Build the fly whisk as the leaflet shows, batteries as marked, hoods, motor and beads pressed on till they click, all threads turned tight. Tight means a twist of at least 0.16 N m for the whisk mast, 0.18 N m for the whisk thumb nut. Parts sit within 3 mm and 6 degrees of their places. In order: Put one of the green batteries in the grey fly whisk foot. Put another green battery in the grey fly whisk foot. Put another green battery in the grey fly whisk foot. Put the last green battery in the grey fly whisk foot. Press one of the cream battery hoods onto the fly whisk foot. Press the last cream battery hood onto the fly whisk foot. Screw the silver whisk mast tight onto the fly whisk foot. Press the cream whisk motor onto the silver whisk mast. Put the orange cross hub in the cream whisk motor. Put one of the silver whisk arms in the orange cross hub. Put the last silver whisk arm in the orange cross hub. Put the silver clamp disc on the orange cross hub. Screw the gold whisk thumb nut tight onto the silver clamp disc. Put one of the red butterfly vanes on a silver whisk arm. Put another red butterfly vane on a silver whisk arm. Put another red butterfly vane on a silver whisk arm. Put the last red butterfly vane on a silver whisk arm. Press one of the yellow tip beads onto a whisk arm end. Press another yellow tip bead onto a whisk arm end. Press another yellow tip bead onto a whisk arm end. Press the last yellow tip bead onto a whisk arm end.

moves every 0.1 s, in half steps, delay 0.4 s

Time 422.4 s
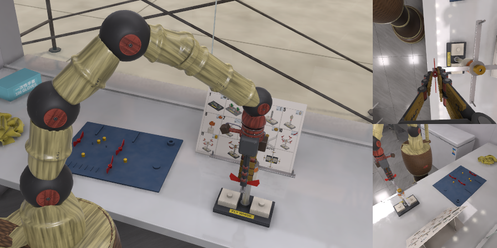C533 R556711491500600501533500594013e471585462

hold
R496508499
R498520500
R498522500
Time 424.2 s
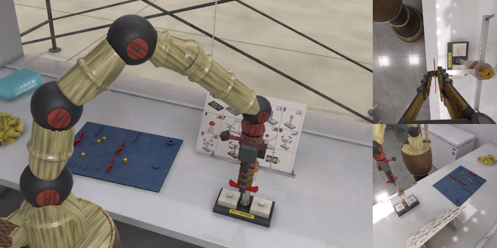C533 R557718491499600500533500594019e474588463

hold
R496474499
R494452501
R484432506500494498500
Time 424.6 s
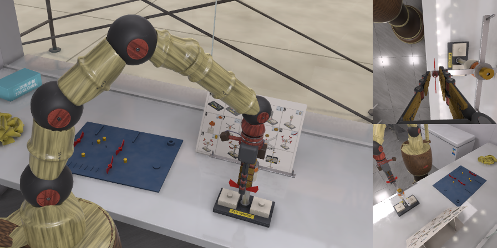C533 R557718491499600500533500594024e474588463

R469432517500488500503
R441452537500476500500
R419482554500468500500
R409510560500464500500
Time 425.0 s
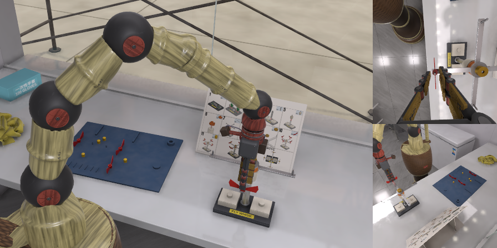C533 R556712491499600500533500594024e472586462

R409524560500462502500
R411534559500462502500
R414538557500464500500
R412540557502464500500
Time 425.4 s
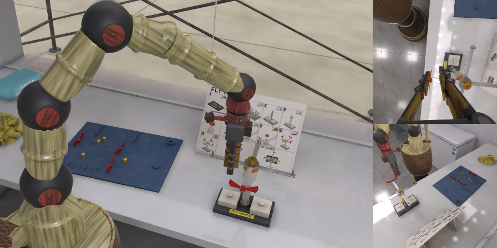C533 R543704500500600500515500599027e461581462

R412538557501464502500e485500527
R411538559501464502500e488502530
R413538559502464500500e486506534
R414540557502464500500e486510534
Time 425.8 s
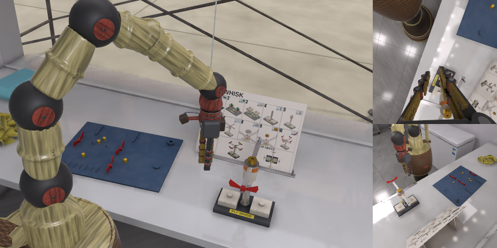C533 R525712513501600499488501599027e454580466

R412538557502464500500e487512536
R412540557501464502500e488514540
R413540559501464502500e487516544
R413540559502464500500e487518546
